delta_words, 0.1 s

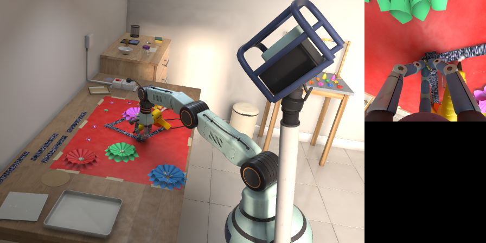R -85 946 1630, 0 100 1, -27 -1 96, 4, tips 0 -9 147, 12 8 149, -7 4 147. Base. Camera 1722, 6 45 89, 99 -13 0

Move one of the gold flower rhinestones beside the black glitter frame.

R right 0 open 2t500501500i503502500m499500500 B500500500
